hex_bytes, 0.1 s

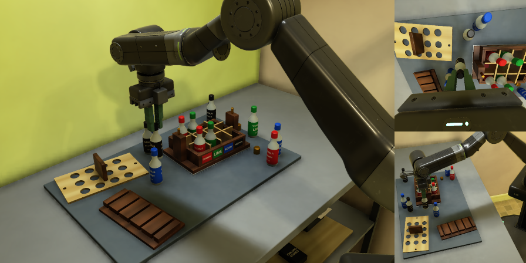R -122 470 896, 0 100 0, 73 0 68, 16. Base. Camera 621, -1 48 88, 100 2 0

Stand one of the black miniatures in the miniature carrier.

7DE8586E0800800800EA7800800800
